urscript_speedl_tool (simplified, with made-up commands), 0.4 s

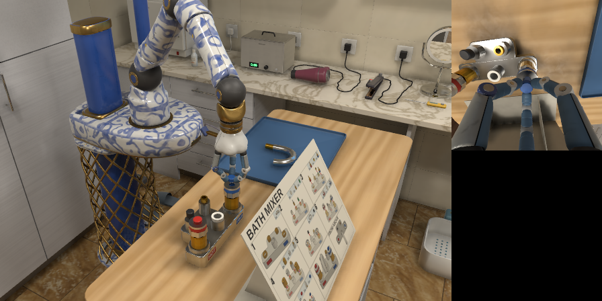R 6 655 949, 0 100 0, 91 0 41, 17, tips 0 -17 146, 14 8 146, -15 8 146. Base. Camera 810, -1 52 86, 100 2 0

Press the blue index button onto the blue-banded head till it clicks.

speedl(in_tool([-0.002, 0.004, 0.012, 0.00, 0.00, 0.00]), a=5)
rq_move(251)
set_thumb([0.000, 0.000, 0.000])
set_index([0.000, 0.000, 0.000])
set_middle([0.000, 0.000, 0.000])
set_base([0.000, 0.000, 0.000])
